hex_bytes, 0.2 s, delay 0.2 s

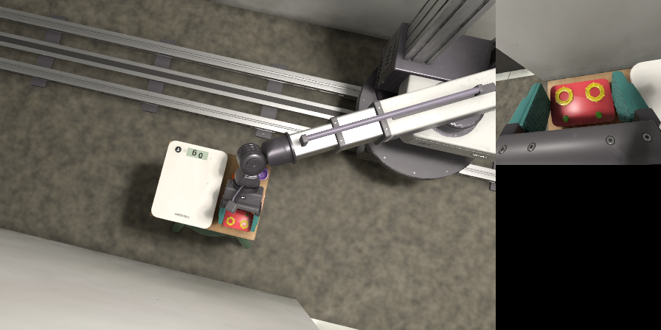R -28 1203 47, -19 56 -81, -97 0 23, 77. Base. Camera 1665, 0 99 16, 100 0 0

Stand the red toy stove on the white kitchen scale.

7F29D57816D286A8993BE800800800
